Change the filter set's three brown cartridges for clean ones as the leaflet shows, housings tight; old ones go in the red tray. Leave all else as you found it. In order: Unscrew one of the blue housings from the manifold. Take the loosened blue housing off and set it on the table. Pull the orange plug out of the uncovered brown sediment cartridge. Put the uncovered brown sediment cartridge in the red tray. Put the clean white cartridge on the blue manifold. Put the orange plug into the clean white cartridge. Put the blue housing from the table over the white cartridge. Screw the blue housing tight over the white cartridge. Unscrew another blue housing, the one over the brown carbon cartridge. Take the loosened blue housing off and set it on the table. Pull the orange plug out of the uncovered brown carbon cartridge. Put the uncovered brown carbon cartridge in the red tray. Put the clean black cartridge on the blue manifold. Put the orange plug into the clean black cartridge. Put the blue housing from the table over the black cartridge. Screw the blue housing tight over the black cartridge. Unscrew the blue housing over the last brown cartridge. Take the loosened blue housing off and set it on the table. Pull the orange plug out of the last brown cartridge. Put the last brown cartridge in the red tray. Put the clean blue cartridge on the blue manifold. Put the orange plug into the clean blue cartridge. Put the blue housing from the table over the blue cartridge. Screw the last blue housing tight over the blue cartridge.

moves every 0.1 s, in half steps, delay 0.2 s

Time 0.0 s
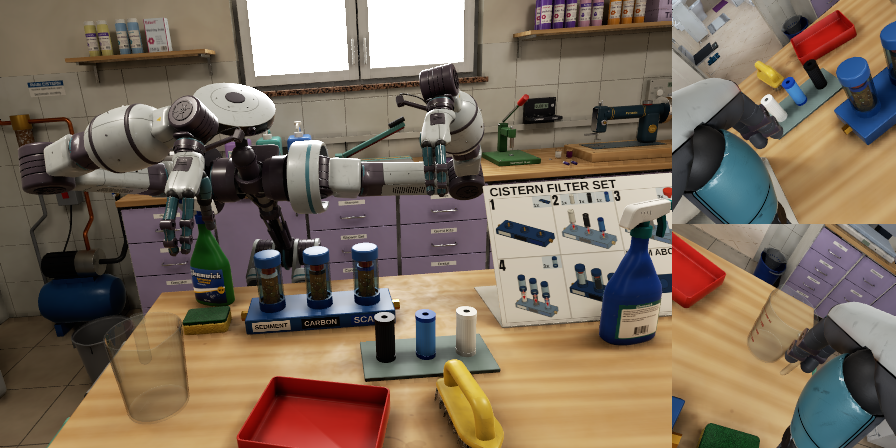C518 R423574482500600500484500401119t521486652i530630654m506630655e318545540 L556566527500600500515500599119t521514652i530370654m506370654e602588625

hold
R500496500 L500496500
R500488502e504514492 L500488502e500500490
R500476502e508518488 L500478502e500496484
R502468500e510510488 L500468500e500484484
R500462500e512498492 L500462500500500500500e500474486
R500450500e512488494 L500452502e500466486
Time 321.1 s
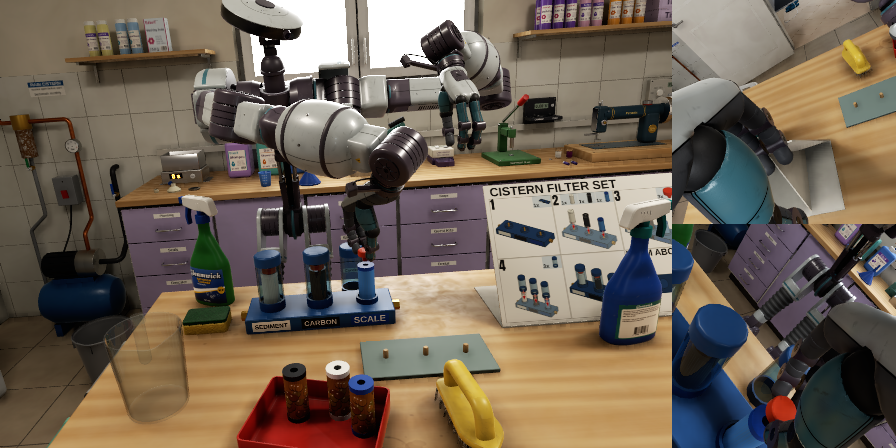C518 R510591486503599510457493590021t521535653i530578654m506574654e442522527 L570542526500600500473500596046t521475653i530409655m506409655e627521643

R500512500
R500512500
R500512500
R500512500e498516500
R500510500
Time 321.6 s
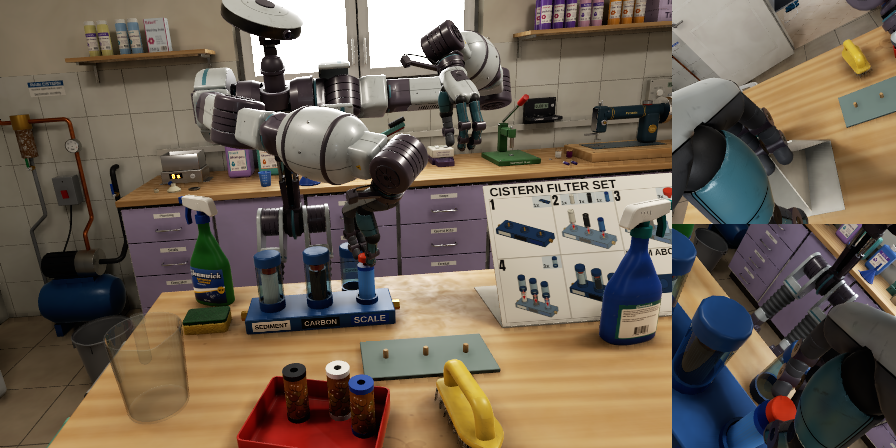C518 R510593485503599510457493590021t521535653i530578654m506574654e443523528 L570543526500600500473500596046t521475653i530409655m506409655e627521643

R500512500
R500500500t502510498
Ri499492498
hold
hold
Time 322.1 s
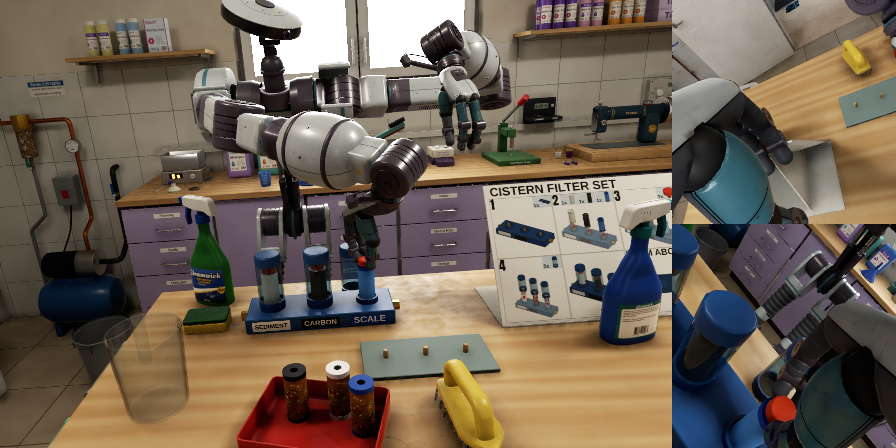C518 R510595485503599510457493590021t521535653i530577654m506574654e443526528 L570542526500600500473500596046t521475653i530409655m506409655e627521643

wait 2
Rt501507498i500494498
R500500500500502500500t500502500i500498500m500499500
Rt500499500i500501500m500501500
hold
Ri500501500m500502500
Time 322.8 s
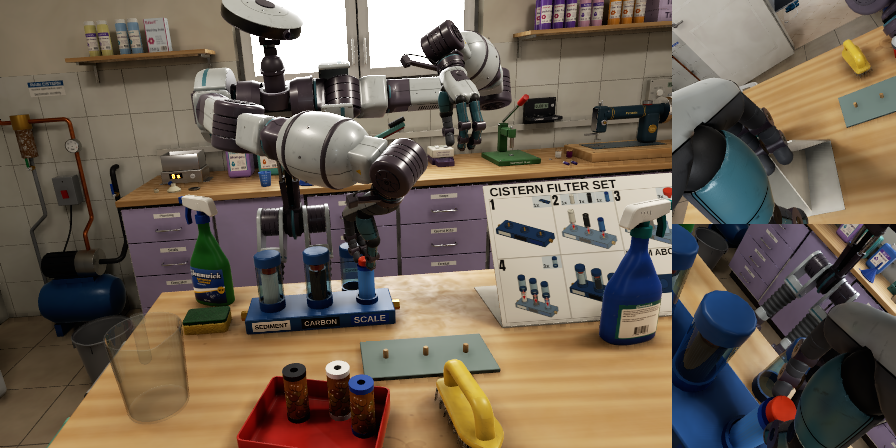C518 R510595485503600509457493590021t521535653i530578655m506574654e442526527 L570543526500600500473500596046t521475653i530409655m506409655e627521643

R500496500t500499500i500501500
R500480500t500497500i500503500m500504500e500482500
R500460504t500493500i500507500m500509500e492464496
R494444524496498502500t500492500i500509500m500513500e460460485
R489444550492498504500t500491500i500511500m500513500e430466477
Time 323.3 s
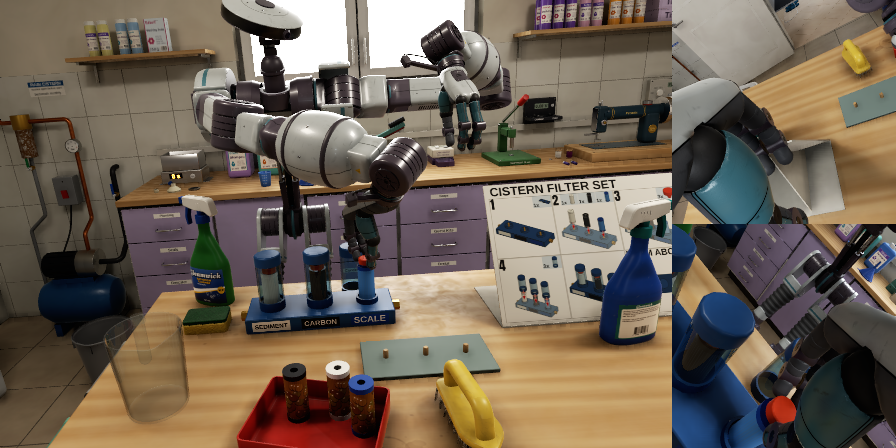C518 R510594485503599510457493590026t521532653i529580655m506577654e442524527 L570543526500600500473500596046t521475653i530409655m506409655e627521643

R481464574488498504500t500490500i500511500m500512500e412468476
R478490588488500502500t500489500i500511500m500511500e416474479
R478508588494500502500t500491500i500509500m500510500e432490485
R483506574t500495500m500506500
R487510558t500499500e464522493
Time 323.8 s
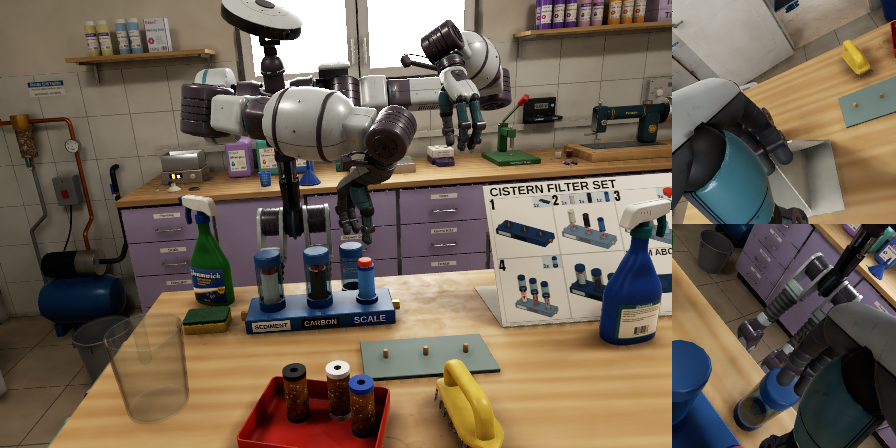C518 R507584502500600499456501590061t521516653i530598655m506598654e422514522 L570542526500600500473500596046t521475653i530409655m506409655e627521643

R491508542e470536495
R494506524e484530498
hold
hold
hold
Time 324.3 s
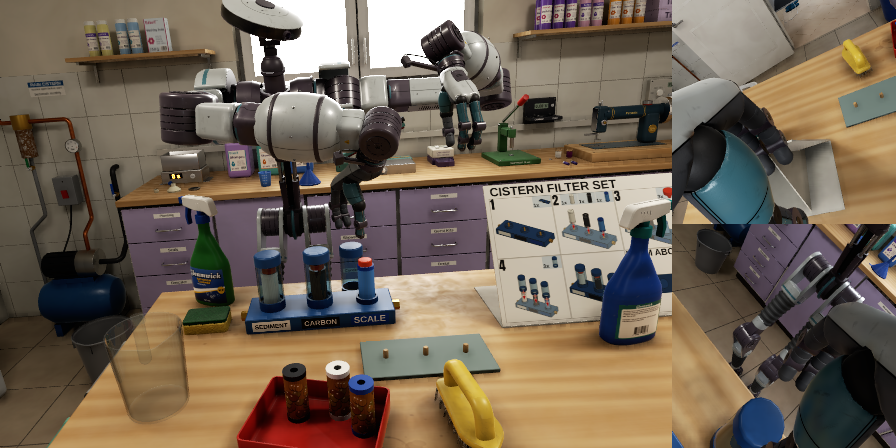C518 R504586513500600500456500590068t521514653i530602655m506602654e416519521 L570543526500600500473500596046t521475653i530409655m506409655e627521643

hold
hold
R498518498
R498540498
R498552498
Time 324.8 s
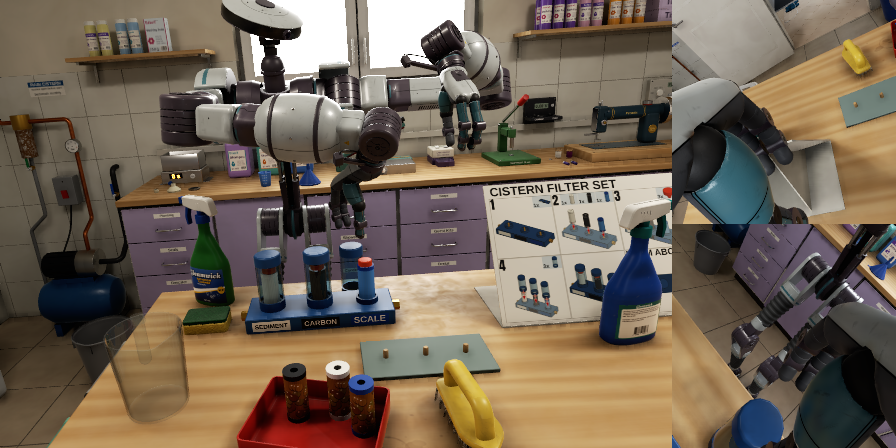C518 R504586513500600500456500590068t521514653i530602655m506602654e416519521 L570543526500600500473500596046t521475653i530409655m506409655e627521643

R500550498e502524500
R500540498e500516502
R500532500e502514502
hold
R500508502
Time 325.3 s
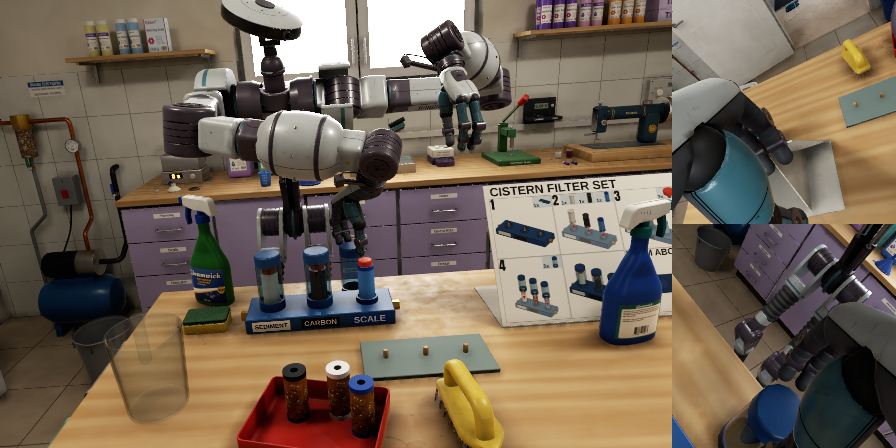C518 R504598513500600501456499590068t521514653i530602655m506602654e417526521 L570543526500600500473500596046t521475653i530409655m506409655e627521643

hold
hold
Rt500502500i500499500m500498500
Rt500506500i500496500m500495500
hold
Ri500495500m500495500
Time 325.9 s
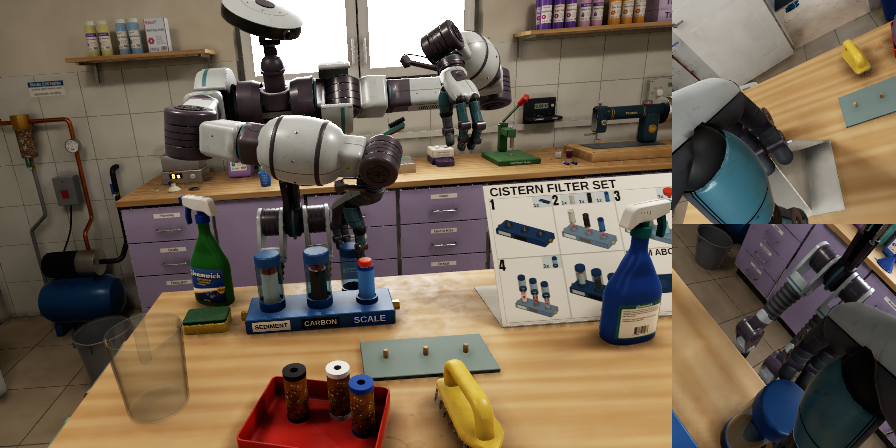C518 R504599513500600500456500590067t521514653i530602655m506602654e417527521 L570543526500600500473500596046t521475653i530409655m506409655e627521643

Rt500504500i500495500m500495500
Rt500504500i500494500m500495500
Rt500504500i500494500m500495500
Rt500499500i500500499m500495500
Rm500495500
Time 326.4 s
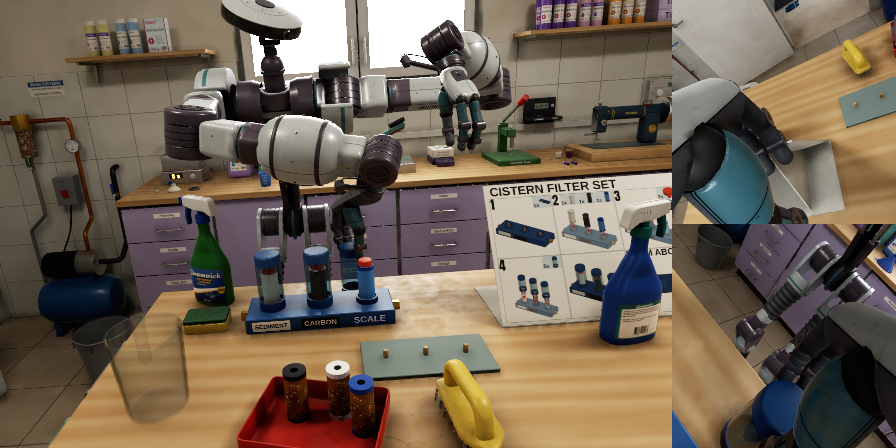C518 R504599513500600500456500590053t521521654i530595655m506594654e417527521 L570543526500600500473500596046t521475653i530409655m506409655e627521643

Rt501509499i500493499m500499500
Rt502520497i500487499m500497499
Rt502527495i500483498m500494498
R500496500t502525495
R500478500t502525495i500482496m500491497
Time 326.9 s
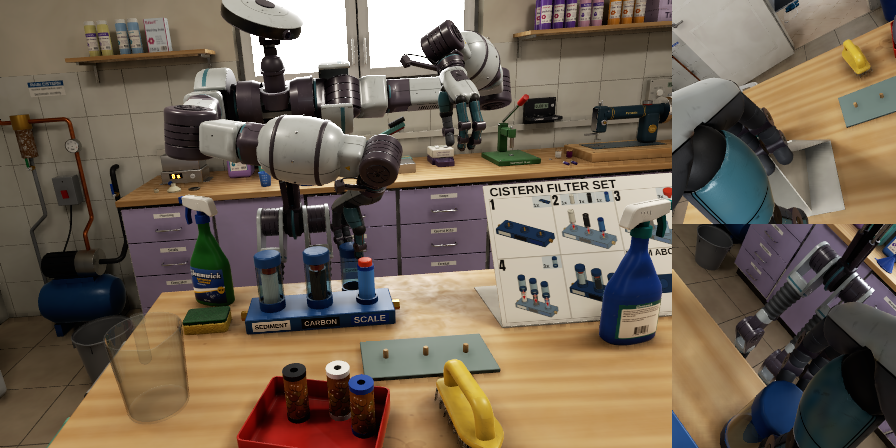C518 R504599513500600500456500590050t521522653i530593655m506591655e417527521 L570543526500600500473500596046t521475653i530409655m506409655e627521643

R500456500
R500430498i499482496e494460498
R500410496e498448498
R504390482500496500500e508440502
R509386464500494500500e522440506
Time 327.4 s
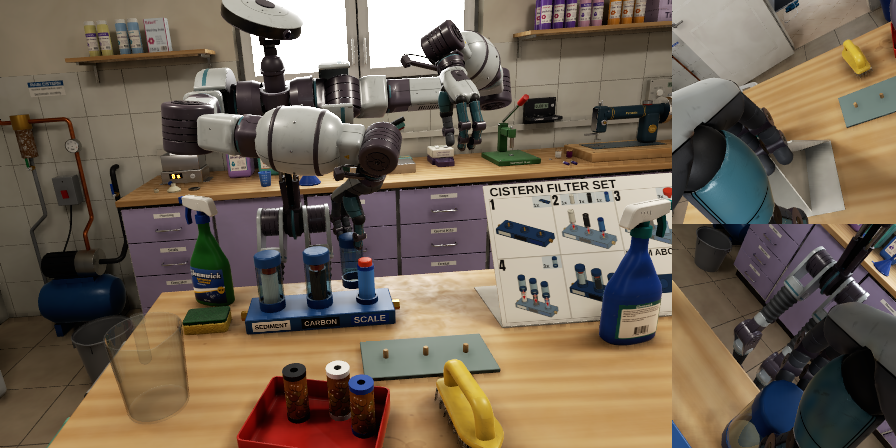C518 R504591513500600500456500590049t521522653i530593655m505590654e416522521 L570543526500600500473500596046t521475653i530409655m506409655e627521643

R517398440500490500500e544442511
R523420424500486500500e566424521
R525438420500484502500e585404533
R523452424498486502500e591396544
R517478436498488500500e587430541
